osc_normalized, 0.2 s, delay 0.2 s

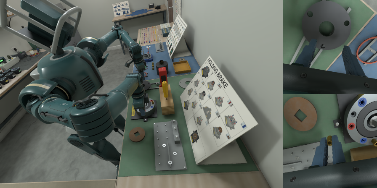R 355 -60 99, 0 0 -100, -11 99 0, 10. L 296 290 88, 0 0 -100, -44 90 0, 53. Base. Camera 526 -527 637, -24 73 -64, 97 14 -20

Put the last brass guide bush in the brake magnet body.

[-0.071, 0.096, -0.064, 0.000, 0.000, 0.000, 1.00, 0.000, 0.000, 0.000, 0.000, 0.000, 0.000, 0.04, 0.000, 0.000, 0.000]
